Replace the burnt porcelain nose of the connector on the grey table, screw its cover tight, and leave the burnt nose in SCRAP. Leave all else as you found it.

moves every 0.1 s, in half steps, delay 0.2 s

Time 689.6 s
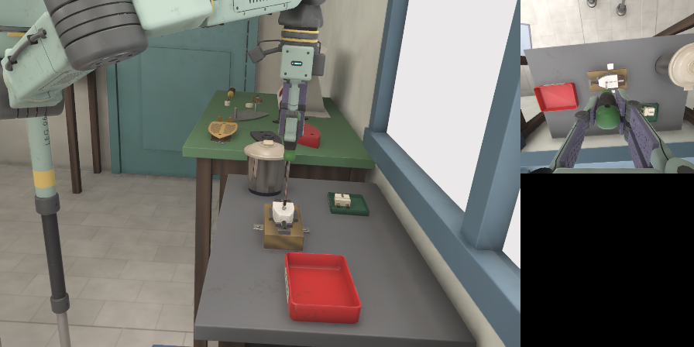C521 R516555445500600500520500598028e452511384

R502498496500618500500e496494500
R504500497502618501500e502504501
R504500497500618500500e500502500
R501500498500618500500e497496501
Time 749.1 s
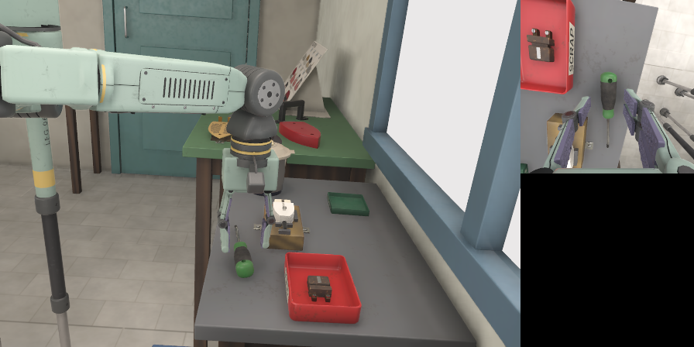C521 R498595413500600500401500486054e423526363

R499534497
R500528500
R500520500
hold
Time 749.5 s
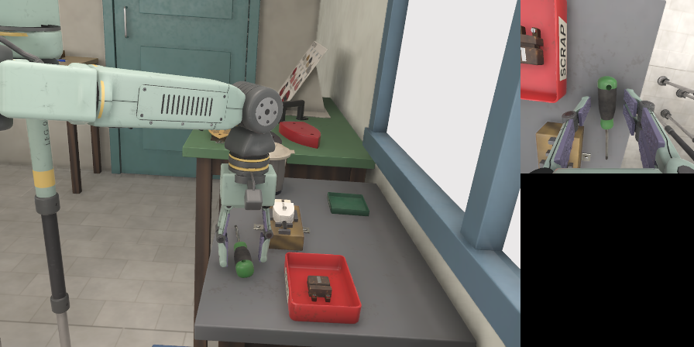C521 R498601412500600500401500486054e423528363

hold
hold
R500500500500502500472
hold
hold
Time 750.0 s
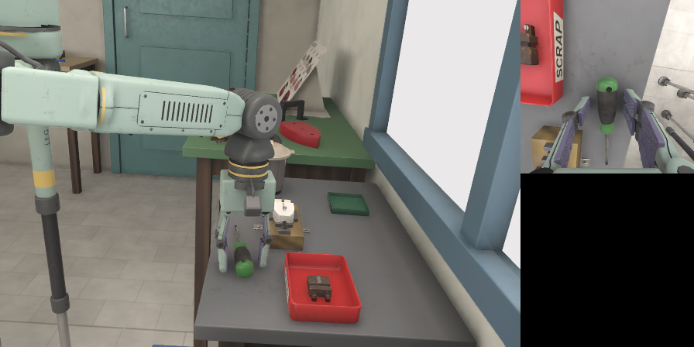C521 R498603412500600500401500486054e423529363

hold
hold
hold
hold
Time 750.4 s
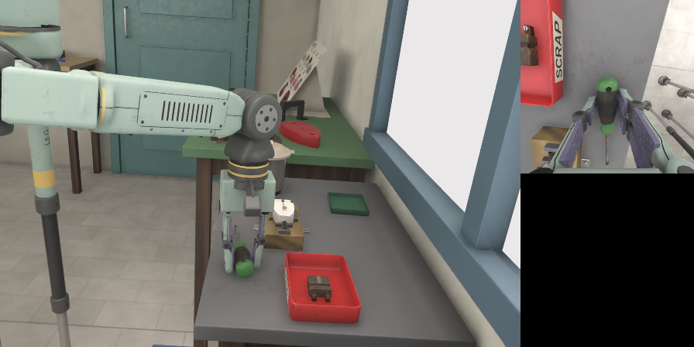C521 R498603412500600500401500487030e424529363

R500500500500500500495
hold
hold
hold
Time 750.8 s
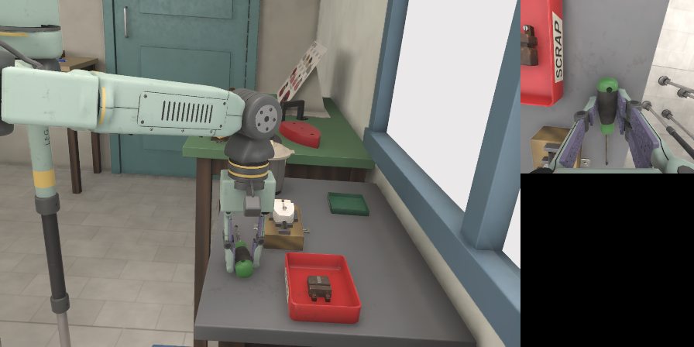C521 R498603412500600500401500487029e424529363

hold
R500488500
R500476500
R502466496496500498500
R507462490492502498500e504478506
R516456477483506498500e511470510
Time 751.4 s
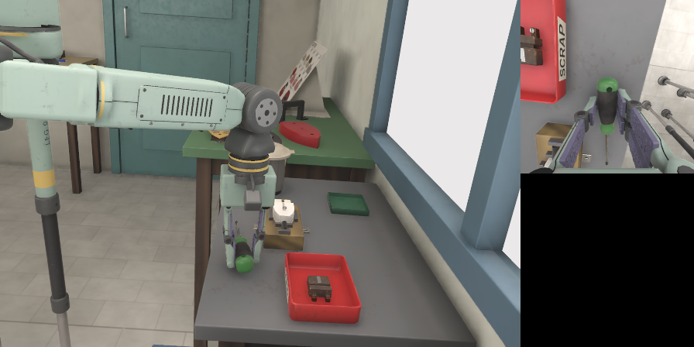C521 R498599412500600499401500487029e423527363

R523450462476508499500e518454518
R528448453468510497500
R531448446463512497500
R533458447465512498500e531464524
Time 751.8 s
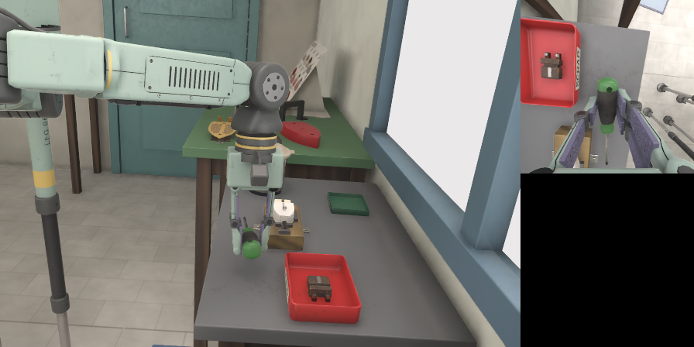C521 R501591406501599487400500491029e425521365

R532470449470510498500e533500514
R526496466477508497500e531514509
R520514481483506498500
R512520499
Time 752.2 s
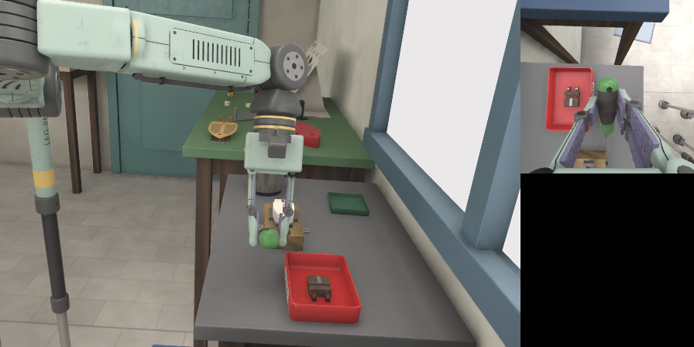C521 R508583396500594465400500499029e431514369

R505514513496502500500
R500500518502500501500
R501484521506500501500
R500462527515500501500
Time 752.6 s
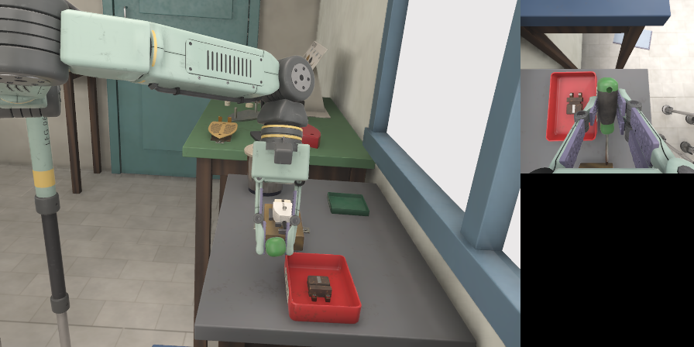C521 R510586397499591459400500502029e436516371

R500446545522500500500
R499436560530498499500
R500438567531500500500
R500446576531500500500
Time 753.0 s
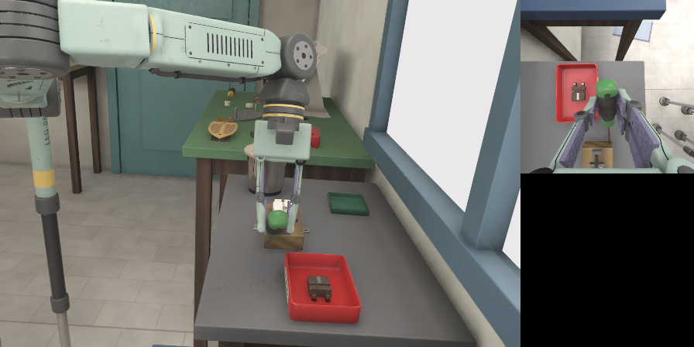C521 R510576404500596471400500501029e435514372

R502458581531500500500
R501470579529500501500
R501480570524500501500
R499490551518500500500
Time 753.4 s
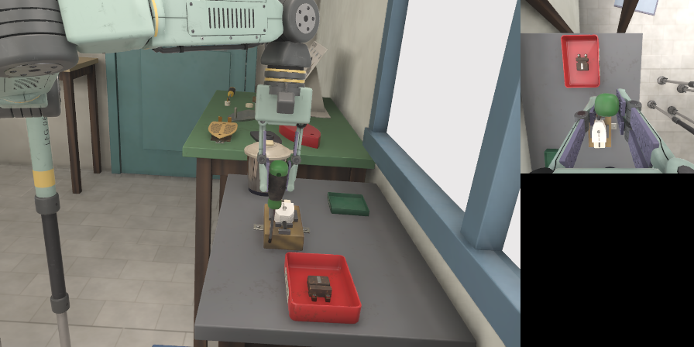C521 R510567420500600491400500502029e437514373

R499496533513500500500
R500500513509500500500
R502500505
hold
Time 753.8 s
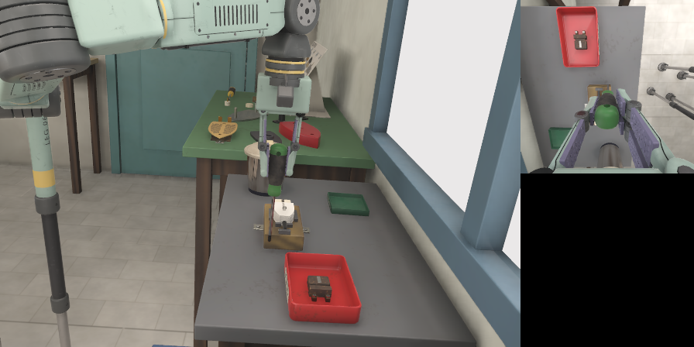C521 R510566427500600499400500502028e439515373

hold
R500500500503500499490
hold
hold
hold
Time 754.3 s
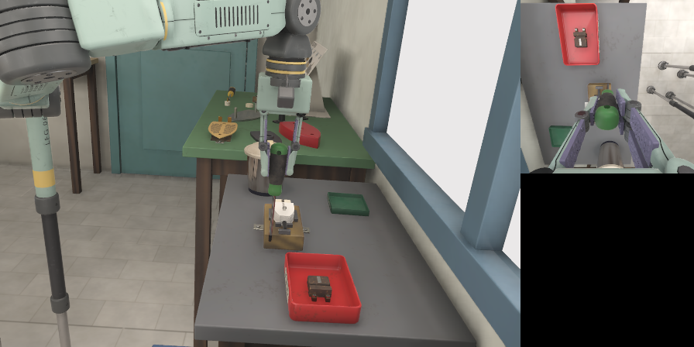C521 R510566427500600500400500502028e439516373

hold
hold
R500488500
R500478496502494501500e499496502
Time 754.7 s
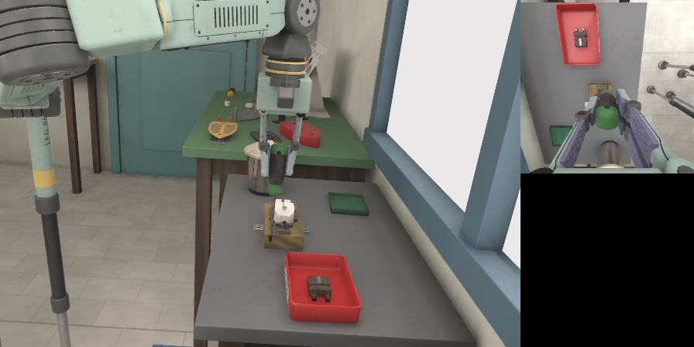C521 R510566427500600500400500502028e439516373

R500474496502474501500e502502501
R500478496500448500500e507514499
R500480500499418497500
R502478501501398498500
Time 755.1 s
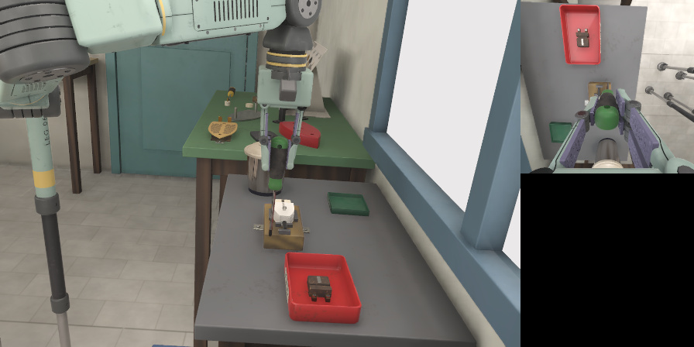C521 R510562427500600501401500490028e439516373

R501478503500384500500e506494505
R501480503498380499500e507490508
R502480505498380499500e507490508
R503484508500380500500e507492508
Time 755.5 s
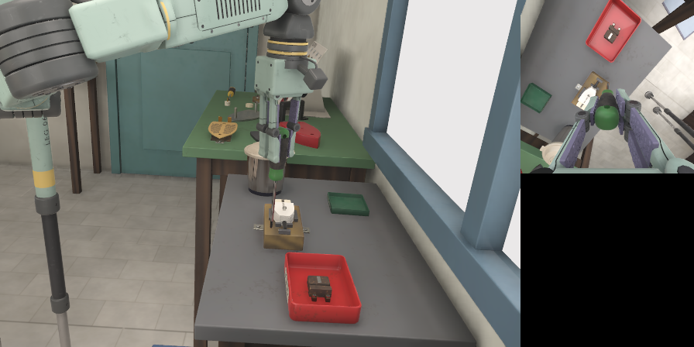C521 R511558427500600501425501434028e440518373

R504486511500380500500e510496507
R505488512500378500500e507490508
R505490512500380500500e512500508
R505494513500380500500e509496509
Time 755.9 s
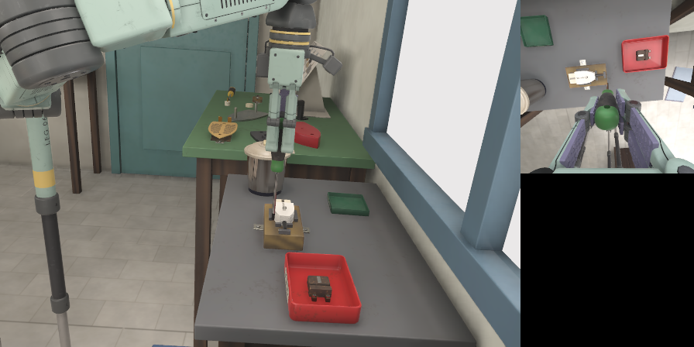C521 R511554428500600500500500400028e442516375

R505496516501376498500e512500508
R505496516501380498500e514506507
R505496516500380500500e510498507
R506498514498378499500e513500509
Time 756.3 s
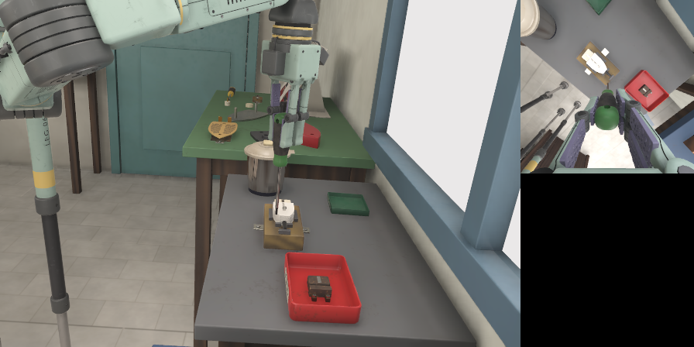C521 R512553432500600500582500442028e445516377

R505496516498378499500e508488511
R505500516500378500500e511498510
R505500516500380500500e514508507
R505500516500380500500e512502508
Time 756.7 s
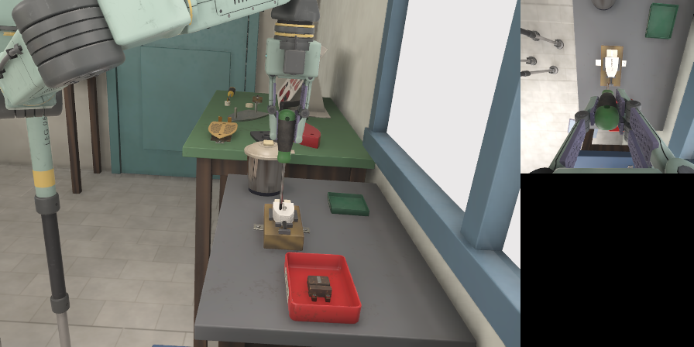C521 R513552435500600500597500524028e447515379

R505500516500380500500e513502509
R505500518500378500500e510492512
R508502520500378500500e513498511
R507504521500384500500
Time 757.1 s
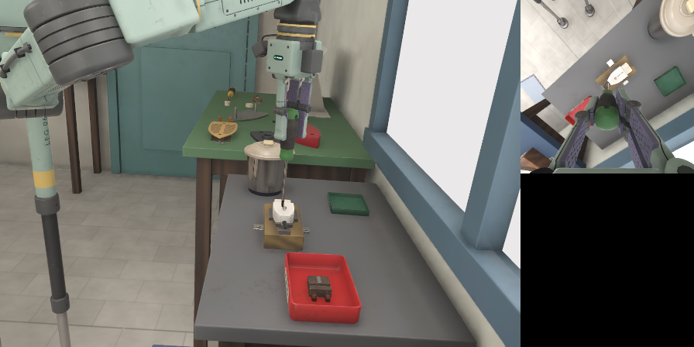C521 R515552438500600500546500589028e450515380

R507504521500390500500
R506506519500408500500
R505506512500434500500e508502506
R503506508500458500500e496480504
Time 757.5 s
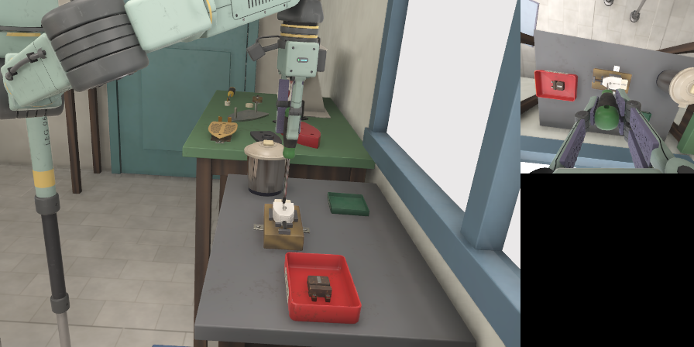C521 R516553442500600500477500597028e453518382

R501504503500480500500
hold
hold
hold
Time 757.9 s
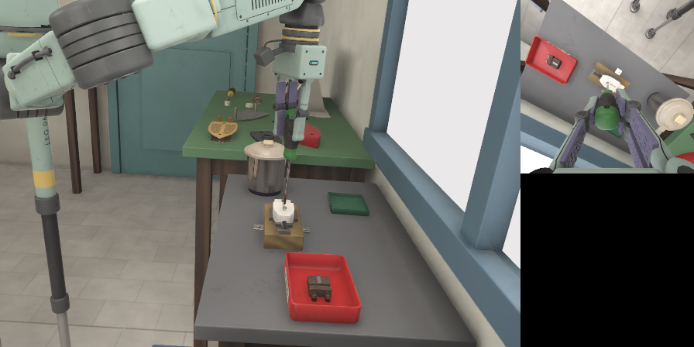C521 R516554444500600500445500584028e454517383

R500502500
R501506498
R501512498
R500512500500504500500
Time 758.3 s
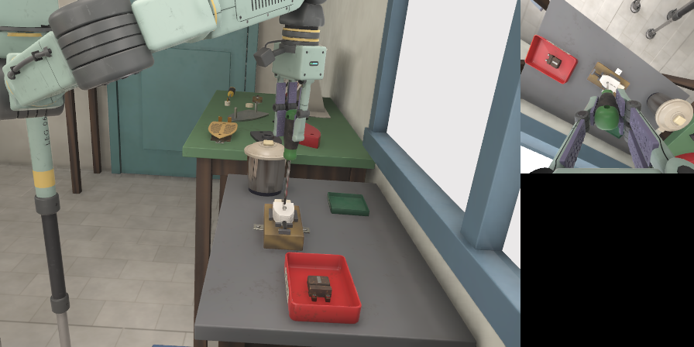C521 R517555444500600500446500584028e454517383

R499508502500532500500
R497504501500566500500
R497504501500594500500
R497504501500608500500
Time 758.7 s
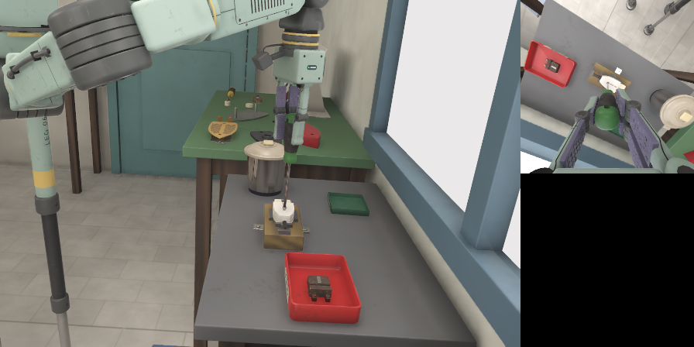C521 R517556444500600500458500591028e454517383

R496504503500614500500e484460505
R499504502500616500500
R499504502500614500500e494484504
R499504502500616500500e499496502
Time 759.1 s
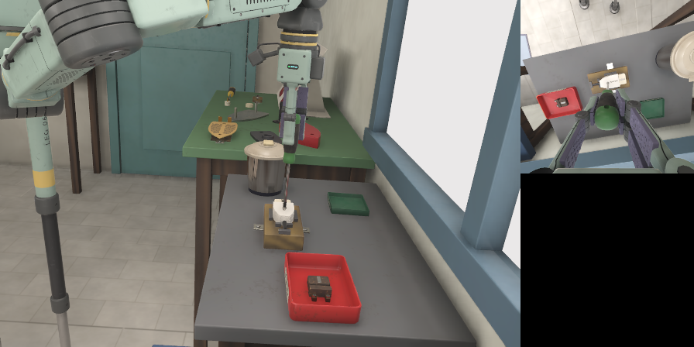C521 R516556444500600500540500592028e450509384

R501504503500618500500e502502501
R501504503500616500500e500500500
R501504503500618500500e504506500
R501504503500614500500e503504499
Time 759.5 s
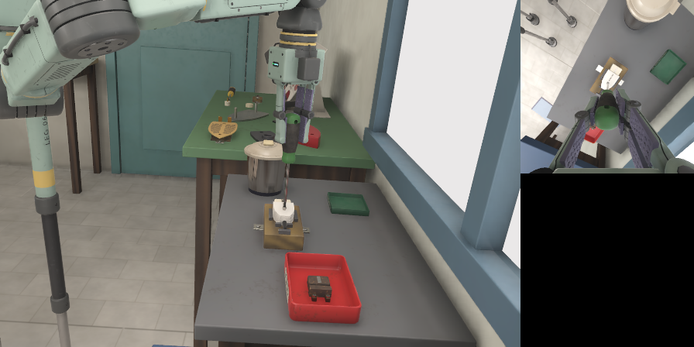C521 R516556444500600500590500543028e450508384

R502504501500614500500e499496502
R502504501500616500500e502502501
R502504501500616500500
R502504501500616500500e502502501
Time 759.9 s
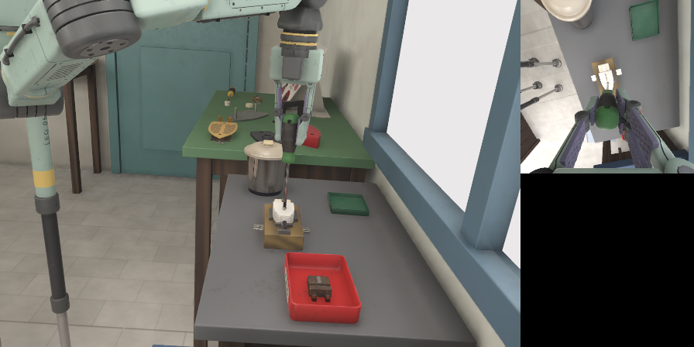C521 R516556445500600500590500456028e450508384

R503504499500618500500e500500500
R503504499500614500500e505512498
R503504499500616500500e502502501
R503504499500616500500e502502501
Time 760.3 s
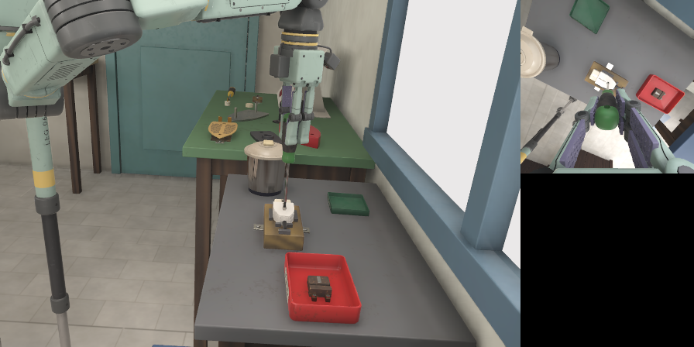C521 R517556445500600500540500408028e450508385

R501504498500614500500e500500500
R502504496500616500500e498498499
R502504496500614500500e501504498
R501504498500616500500
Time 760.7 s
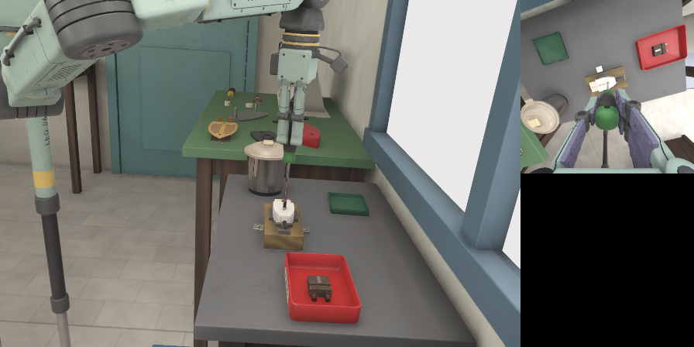C521 R517556444500600500452500412028e450508385

R501504498500616500500e500502500
R499504497500618500500e498498499
R499504497500616500500e499504497
R499504497500614500500e498498499
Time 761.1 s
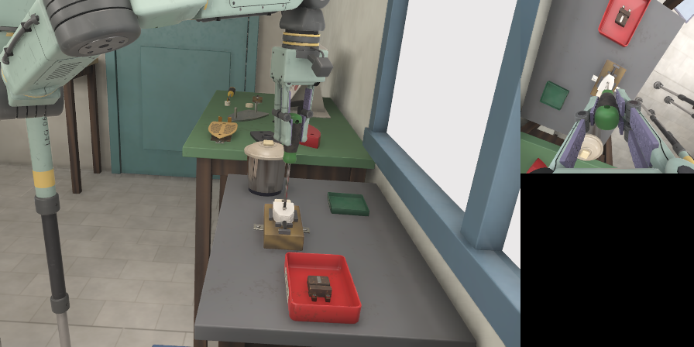C521 R517556444500600500403500474028e450508384

R498504499500606500500
R498504499500586500500
R498504499500552500500
R500504500500522500500
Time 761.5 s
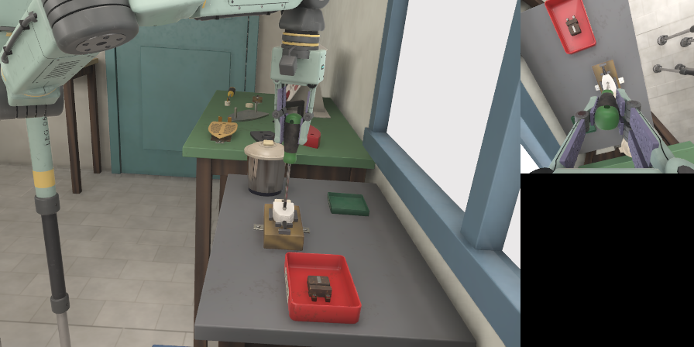C521 R517556444500600500408500538028e449507385

hold
hold
R500496500500496500500
R500492500500486500500
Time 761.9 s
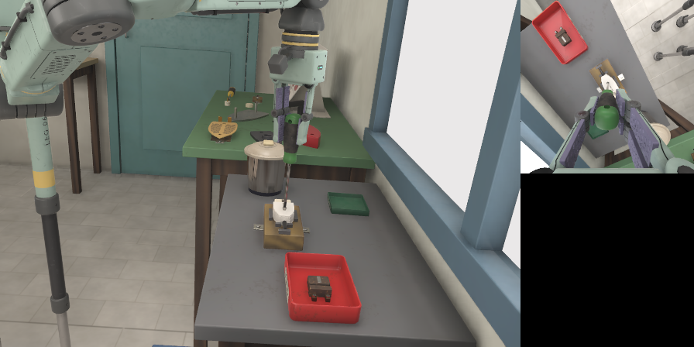C521 R517556444500600500415500553028e448504385

R502492501500458500500e508516497
R502496501500428500500e514530494
R502500501500404500500
R502500501500392500500
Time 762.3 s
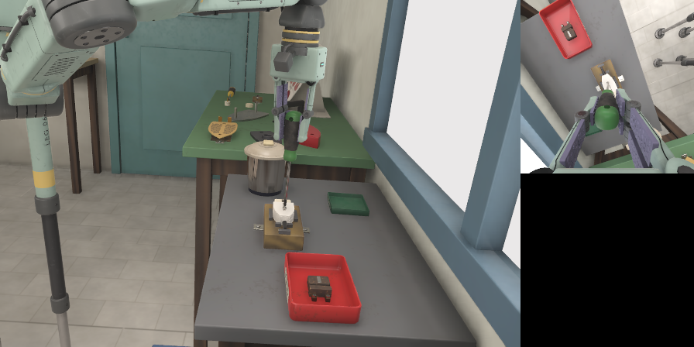C521 R517555444500600500404500528028e450507385

R501498503500384500500
R501500503500382500500
R501500503500382500500
R499500502498382499500e509518500
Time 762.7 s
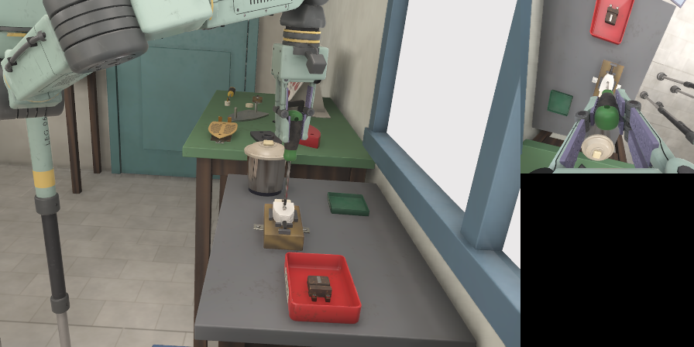C521 R517555444500600501412500452028e453514384

R499500502498382499500e505504503
R499500502500386500500
R499500502500382500500e500498500
R499500502500384500500
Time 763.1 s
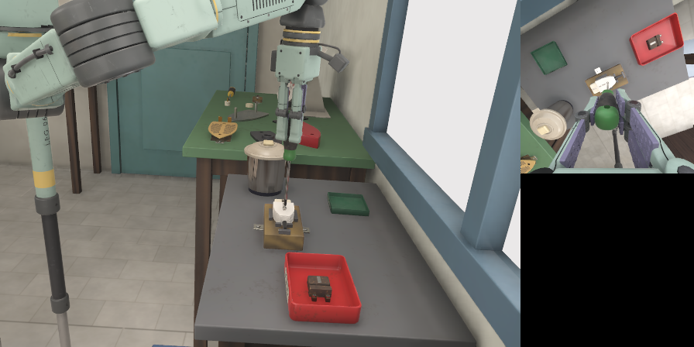C521 R517555445500600500476500403028e454517384

R497498501500382500500e500502500
R497500501500382500500e498498499
R497500501500382500500
R497500501500382500500e496490500
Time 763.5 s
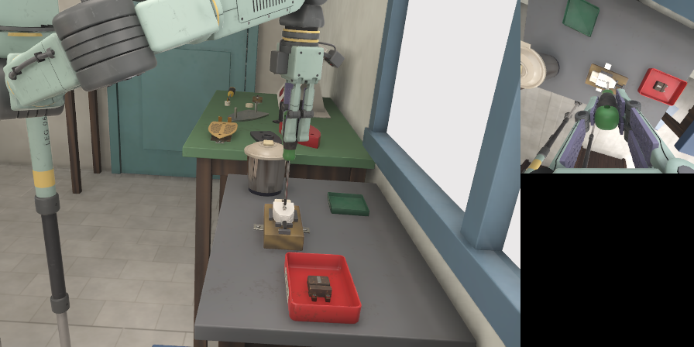C521 R517555445500600500554500416028e454517384

R498502499500380500500
R499498497500384500500e498500499
R496500498500382500500e496498498
R499500497500382500500
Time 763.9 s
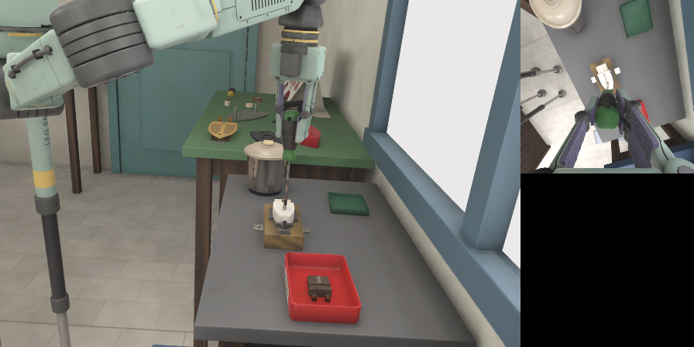C521 R516555445500600500599500483028e454517383

R499500497500382500500e496494498
R501500498500384500500e498496499
R499498497500396500500
R498500499500412500500e497494501
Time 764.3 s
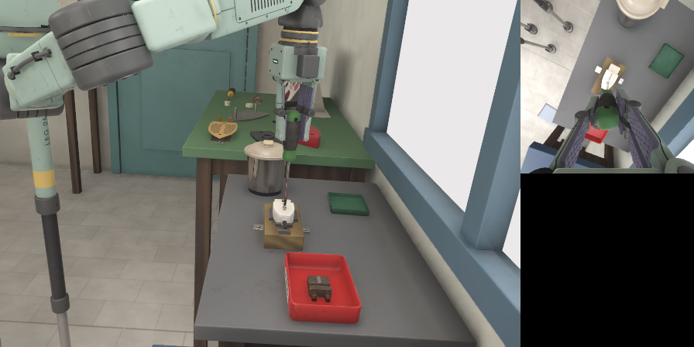C521 R516555444500600500579500561028e453516383

R501500498500444500500
hold
R500500500500496500500e497494501
hold
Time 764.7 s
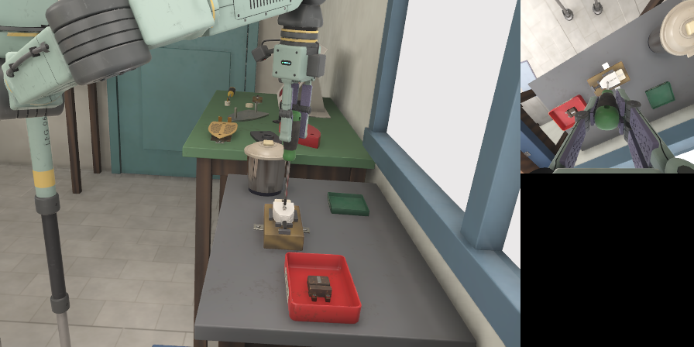C521 R516555444500600500547500588028e453515383

hold
R500502500
R501506498
R501508498
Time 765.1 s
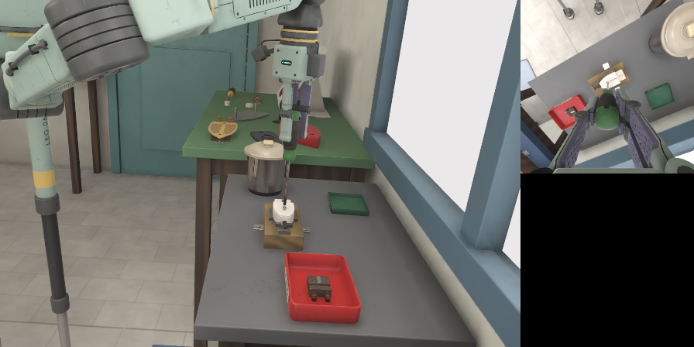C521 R516555444500600500547500588028e453515383

R500508500
R500506500
hold
hold
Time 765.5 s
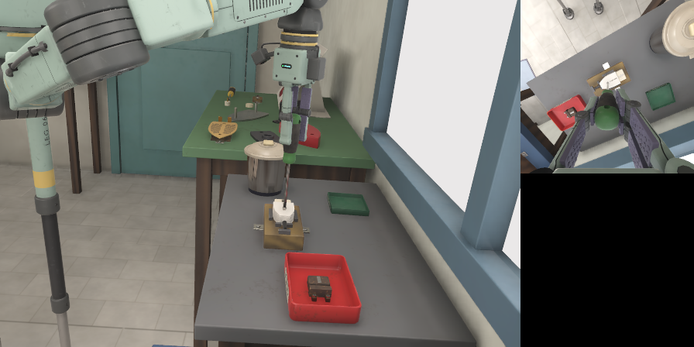C521 R516556444500600500547500588028e453515383

R499502502500534500500
R499502502500570500500
R499502502500600500500
R501502503500612500500
R501502503500616500500
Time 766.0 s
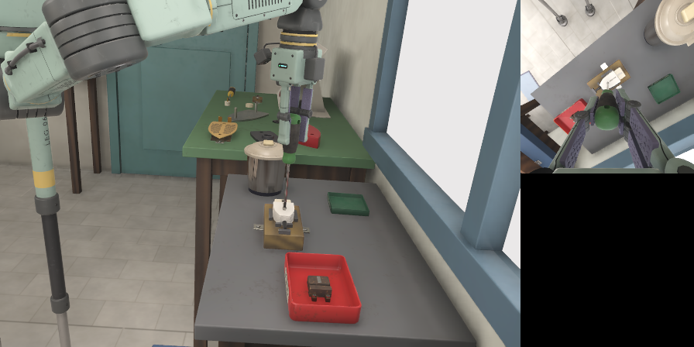C521 R516556444500600500566500575028e452513383

R501502503500618500500e498488504
R502502501500618500500
R502502501500620500500e504506500
R502502501500618500500
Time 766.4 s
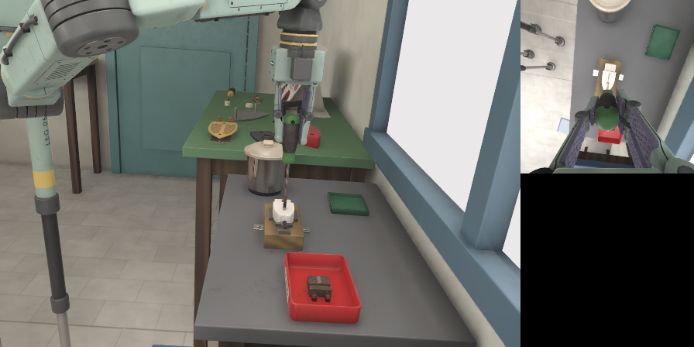C521 R516556445500600500600500495028e450508384

R502502501500620500500e504510500
R503502499500618500500
R503502499500618500500e504502502
R503502499500620500500e503504499
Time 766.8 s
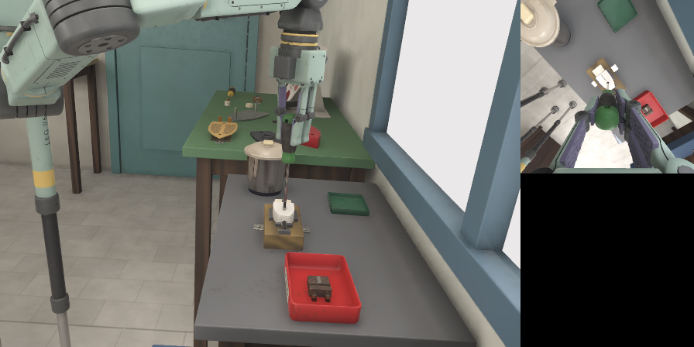C521 R516556445500600500564500423028e450508385

R502502501500620500500e505510498
R503502499500618500500e502502501
R501502498500618500500e497494501
R501502498500618500500e500500500
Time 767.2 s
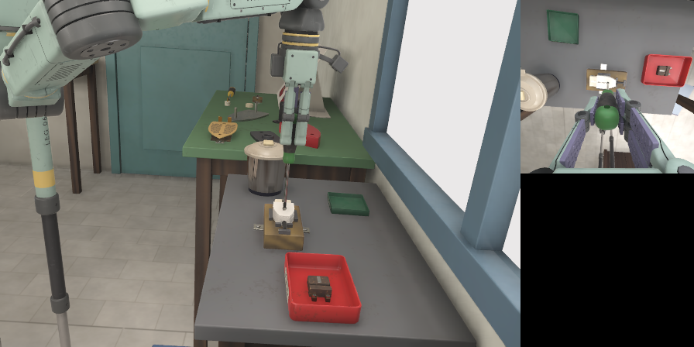C521 R517556444500600500496500400028e450508384

R501502498500618500500e500500500
R501502498500620500500e503506499
R500502500500616500500
R498502499500616500500e499502497
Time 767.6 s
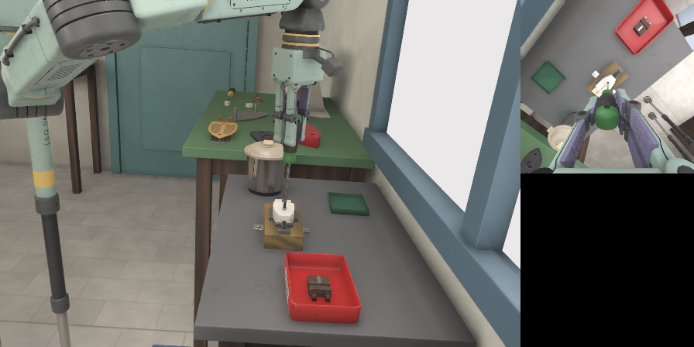C521 R517556444500600500417500444028e450508384

R498502499500616500500e498500499
R498502499500608500500
R498502499502590501500
R500496500500552500500
